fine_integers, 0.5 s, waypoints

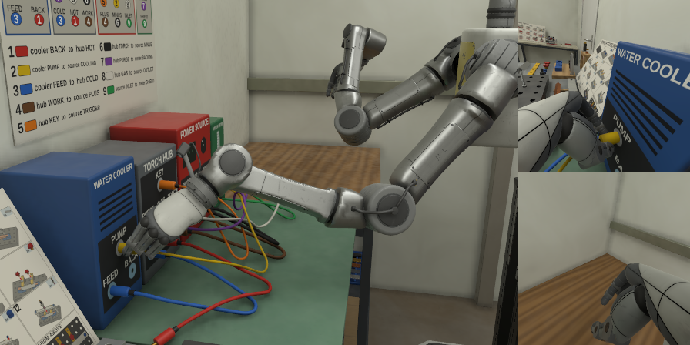R 505 -440 293, 37 21 -91, 43 -90 -3, 18, tips 15 27 134, 16 75 136, 7 47 80, -11 43 71. L 751 637 127, 69 -5 -73, -5 -100 2, 3, tips 16 -37 134, 17 -64 135, 7 -48 68, -11 -47 60. Base. Camera 329 1410 507, 23 -94 -27, -97 -23 0
50501,-44036,29291,-28798,-6493,-6252,1756,1478,2736,13377,1643,7537,13551,674,4687,8033,-1051,4328,7126,75072,63697,12740,28850,-695,11480,347,1629,-3650,13356,1699,-6417,13460,729,-4818,6778,-1095,-4700,6035,0,0,0

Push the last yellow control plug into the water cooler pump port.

50468,-44070,29307,-28790,-6487,-6265,1751,1464,2748,13376,1604,7553,13594,667,4695,7997,-1052,4331,7111,75205,63593,12766,28821,-716,11497,514,1627,-3539,13358,1699,-6520,13461,724,-4821,6773,-1094,-4708,6038,-15,-3,1
